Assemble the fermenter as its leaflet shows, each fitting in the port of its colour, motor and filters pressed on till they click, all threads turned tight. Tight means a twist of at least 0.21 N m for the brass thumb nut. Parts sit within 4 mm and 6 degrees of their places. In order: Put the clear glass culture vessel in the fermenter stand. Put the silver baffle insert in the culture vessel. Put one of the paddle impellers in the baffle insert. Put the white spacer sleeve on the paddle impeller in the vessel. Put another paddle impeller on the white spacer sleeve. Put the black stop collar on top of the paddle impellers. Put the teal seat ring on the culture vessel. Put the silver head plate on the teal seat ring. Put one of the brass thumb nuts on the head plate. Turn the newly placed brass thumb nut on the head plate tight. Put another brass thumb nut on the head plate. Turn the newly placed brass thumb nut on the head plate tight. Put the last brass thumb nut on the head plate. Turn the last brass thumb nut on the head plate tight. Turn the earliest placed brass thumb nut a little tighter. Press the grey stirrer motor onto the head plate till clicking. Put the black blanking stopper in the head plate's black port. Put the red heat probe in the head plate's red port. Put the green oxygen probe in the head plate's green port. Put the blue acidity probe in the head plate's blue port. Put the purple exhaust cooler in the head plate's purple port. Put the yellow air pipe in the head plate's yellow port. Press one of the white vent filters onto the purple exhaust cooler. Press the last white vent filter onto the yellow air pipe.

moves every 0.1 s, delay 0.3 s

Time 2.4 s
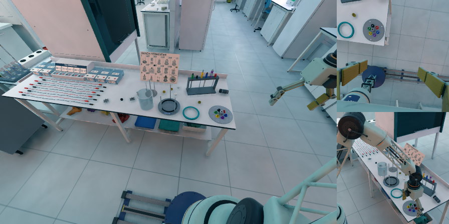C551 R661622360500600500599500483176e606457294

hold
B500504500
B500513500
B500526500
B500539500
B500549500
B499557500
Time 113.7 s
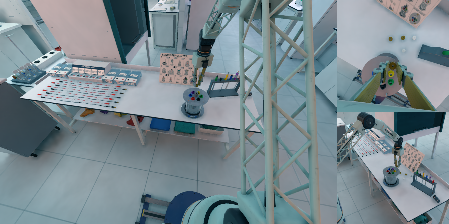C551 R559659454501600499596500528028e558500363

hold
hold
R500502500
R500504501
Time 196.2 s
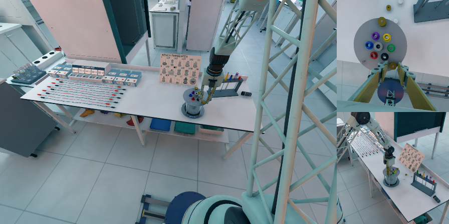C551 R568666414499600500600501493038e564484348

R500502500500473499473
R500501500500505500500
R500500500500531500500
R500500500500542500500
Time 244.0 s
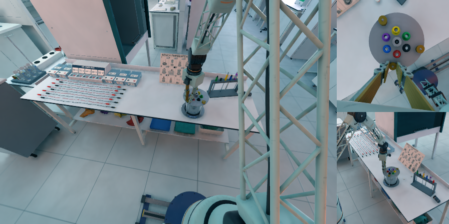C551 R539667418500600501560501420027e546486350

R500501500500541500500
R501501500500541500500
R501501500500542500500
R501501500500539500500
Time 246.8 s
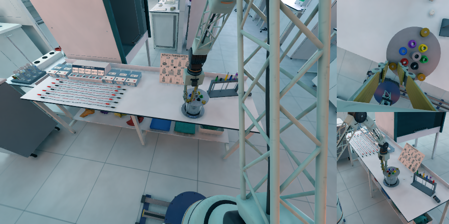C551 R539668418499600500600501508031e546486350

R500500500500514500500
hold
hold
R500500500500502500500
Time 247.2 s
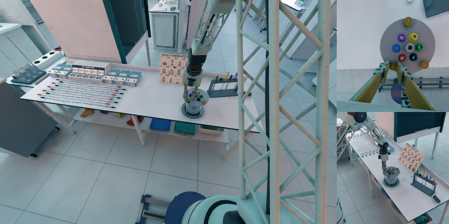C551 R539668418500600501594501466028e546486350

R500500500500513500500
R500500500500526500500
R500500500500533500500
R500500500500534500500
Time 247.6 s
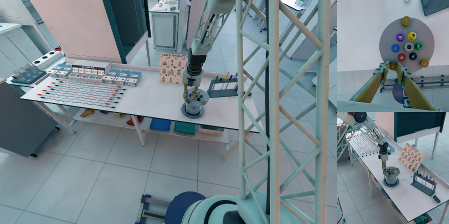C551 R539668418500600501593501462028e546486350

R500500500500534500500
R500500500500534500500
R500500500500534500500
R500500500500533500500
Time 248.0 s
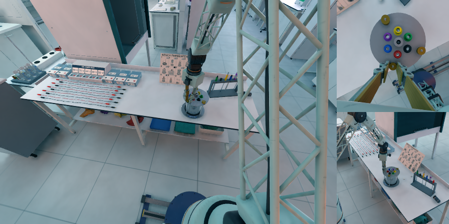C551 R539668418500600501566501425028e545486350

R500500500500526500500
R500499500500517500500
R500499500500512500500
R500499500500511500500
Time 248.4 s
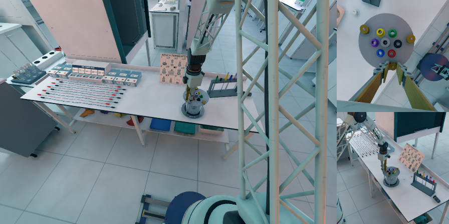C551 R539668418501600501524500403029e545486350

R500498500500511500500
R500498500500513500500
R500498500500520500500
R500498500501529500500
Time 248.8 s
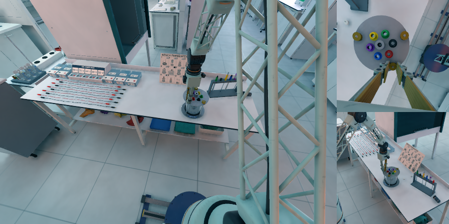C551 R539668418501600500505500400027e545487351

R500498500501534500500
R500498500500533500500
R500500500500496500500
hold
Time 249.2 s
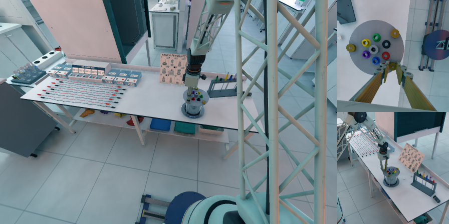C551 R539668418501600500473501404027e545487351

hold
hold
hold
R500500500500512500500
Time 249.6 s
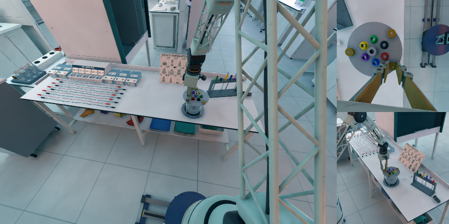C551 R539668418501600500469501405027e545487351

R500500500500525500500
R500500500500533500500
R500500500500496500500
hold
hold
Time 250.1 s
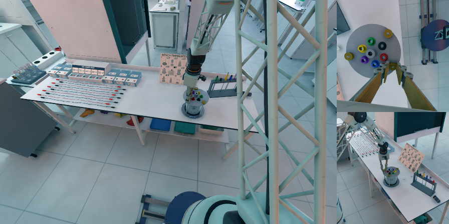C551 R539668418501600500455500411027e545487351

hold
hold
R500500500500499500511
hold
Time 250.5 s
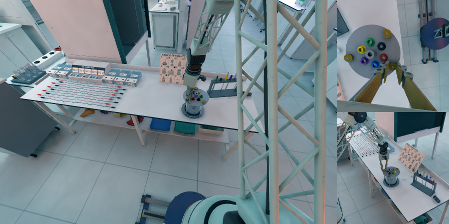C551 R539668418501600500457500410027e545487351

hold
hold
hold
hold
R500494500
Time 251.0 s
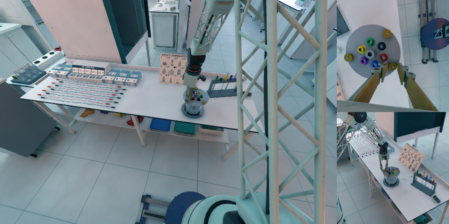C551 R539668418501600500458500409038e545487351

R500488500
R501479501500498500500
R502475503500496500500
R504477507500492500500
R506483510499487500500
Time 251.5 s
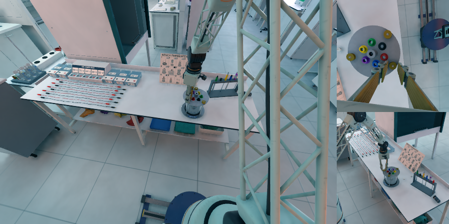C551 R539665418501600500458500409038e545485350

R507489514499483500500
R508491515500482500500
R508494516500481500500
R509495515500481500500
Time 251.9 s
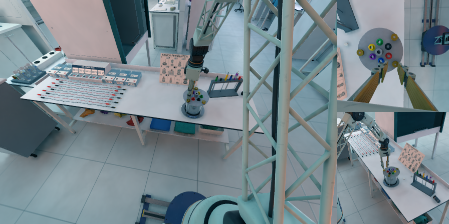C551 R541656422501600500472500404038e547481345

R509497516500481500500
R509497515500481500500
R509499516501481500500
R509500515501482500503
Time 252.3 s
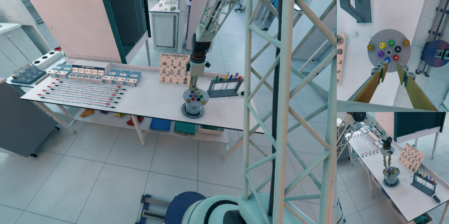C551 R544653428500600500499500400038e549483347

R508499515501482500500
R508499516501481499500
R509499516501481499500
R509500515500481500500
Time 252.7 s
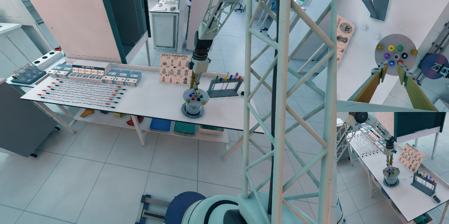C551 R548653434500600500526500404038e551485350

R509501516500481500500
R509503516501481500500
R508502515501482500500
R509503515501482500500
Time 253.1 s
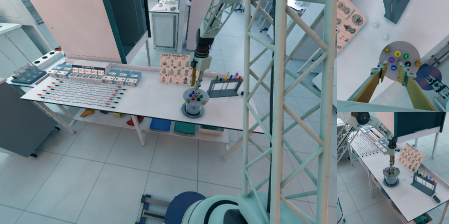C551 R552652441500600499552500415041e553488353

R509506516501481500500
R509507515501481500500
R508509514500483500500
R507513513501485500500
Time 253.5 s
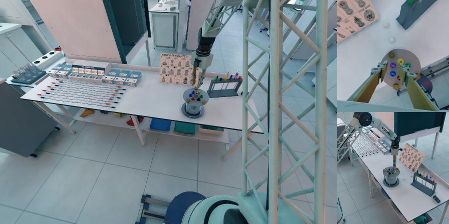C551 R555654447500600500574500432041e556493357

R505520510501488499500
R504523506501492499500
R501522503
R501516501501499500500
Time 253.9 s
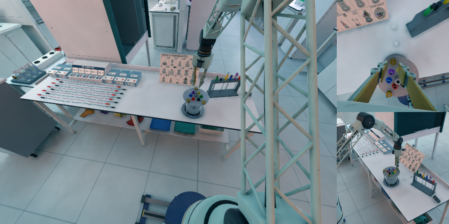C551 R558658453500600499588500452041e558498361

R500507499
R500503500
hold
R499500500500500500471
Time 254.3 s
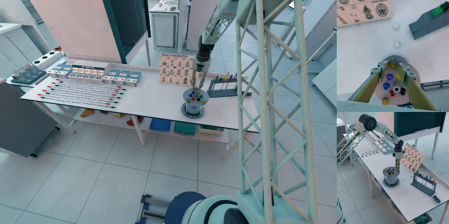C551 R559666454500600499590500457041e558504366

hold
R500500500
hold
hold
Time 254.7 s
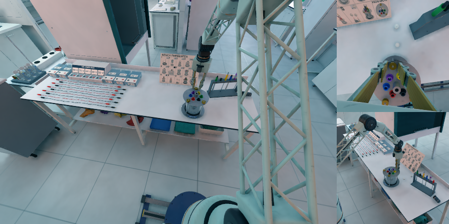C551 R559667454500600500590500457041e558504366

hold
hold
hold
R500500500501514500500
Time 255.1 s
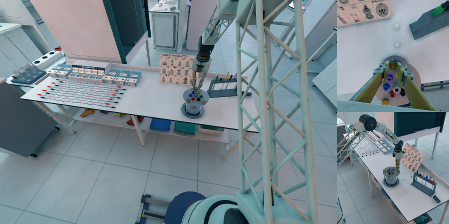C551 R559667454500600500590500457028e558504366

R500500500501528500500
R500500500500535500500
R500499500500533501500
R500499500500526501500
R500499500500518500500
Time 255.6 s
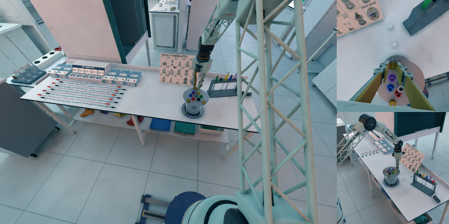C551 R559667454501600500577500436028e558504366

R500500500500513499500
R500500500500512500500
R500500500500513500500
R500500500500513500500
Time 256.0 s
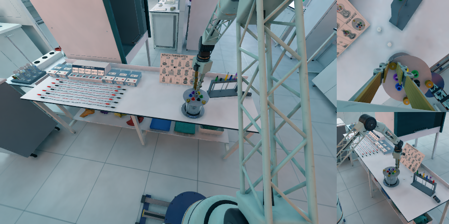C551 R559667454500600500552500415029e558504366

R499500500500512500500
R499500500500512500500
R500500501500512500500
R500500501500512500500
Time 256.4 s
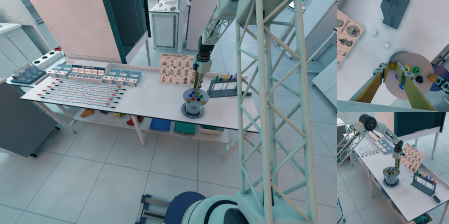C551 R559667454500600500537500407029e558504366

R500499500501511500500
R500499500501512500500
R500499500500520500500
R500499501499529501500
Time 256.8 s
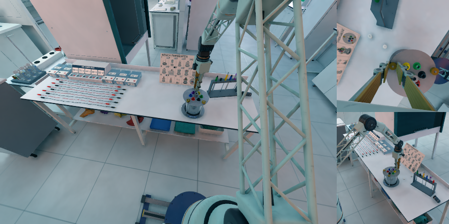C551 R559667454500600500520500402028e558504366

R500500501500533500500
R500500501501534500500
R500500500501527500500
R500500500499488500500
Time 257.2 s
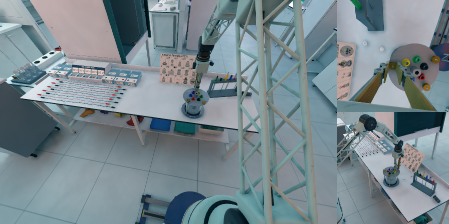C551 R559667454500600499488499401027e558504366

hold
hold
hold
hold
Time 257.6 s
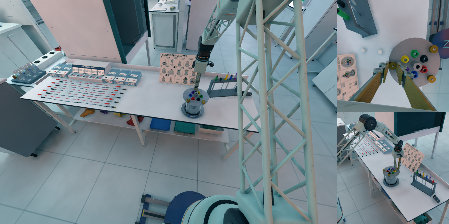C551 R559667454500600499478499402028e558504366

R500500500500514500500
R500500500500527500500
R500500500500534500500
R501500500500532500500
